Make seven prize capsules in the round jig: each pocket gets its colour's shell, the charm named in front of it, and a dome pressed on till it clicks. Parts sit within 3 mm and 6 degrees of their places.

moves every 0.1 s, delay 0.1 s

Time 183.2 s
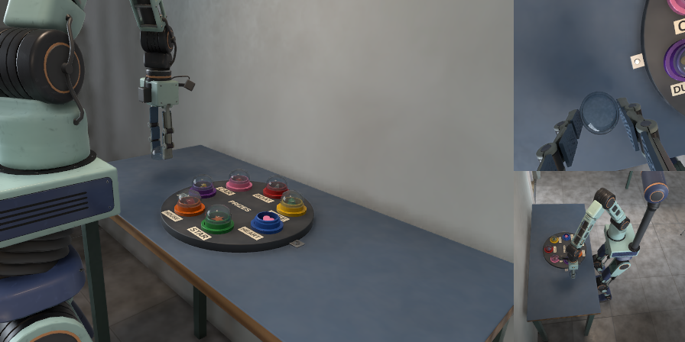C519 R442578507499600500565501424050e431440452

R536497464
R537497463
R537498464
R538498463
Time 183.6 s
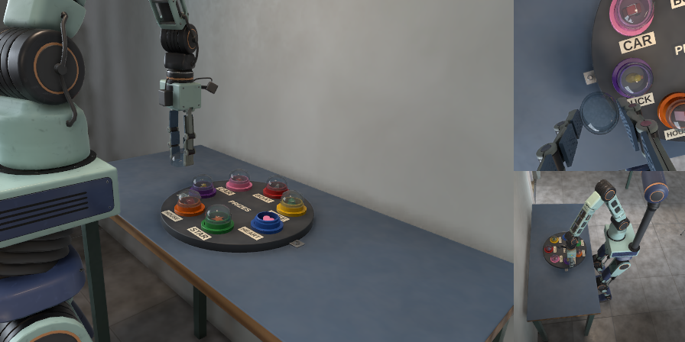C519 R458577491499600500565501424050e437436442

R538498463
R537498463
R537497463500500499500
R537497463
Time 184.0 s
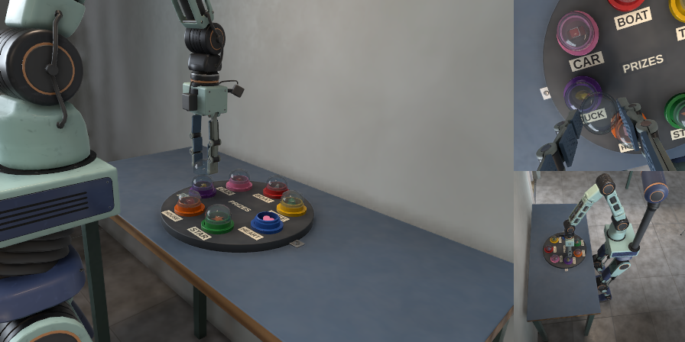C519 R474576475499600501565501424050e442435434

R537498463
R538499463
R538500463499500499500
R537502464
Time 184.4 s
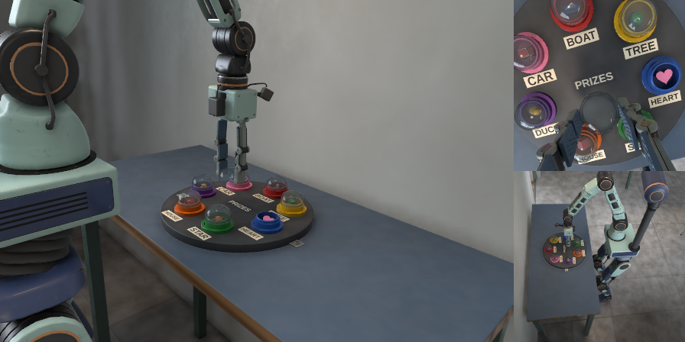C519 R491575459500600501565501424050e448435427

R535507464
R534512466
R527517474
R518520483
